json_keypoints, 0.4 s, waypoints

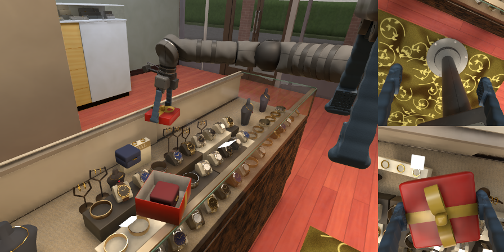R 595 -640 35, 13 -5 -99, -38 -92 0, 111. L 339 -33 302, 0 0 -100, -49 -87 0, 124. Camera 545 207 426, -6 -88 -47, -100 5 4
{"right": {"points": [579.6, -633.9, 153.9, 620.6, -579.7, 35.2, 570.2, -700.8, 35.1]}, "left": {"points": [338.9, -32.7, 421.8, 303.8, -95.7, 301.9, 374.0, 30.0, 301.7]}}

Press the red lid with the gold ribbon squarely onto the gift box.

{"right": {"points": [561.8, -480.1, 203.8, 600.3, -425.9, 84.9, 554.0, -546.3, 85.1]}, "left": {"points": [338.8, -32.6, 421.9, 303.7, -95.7, 302.0, 374.0, 30.0, 301.8]}}
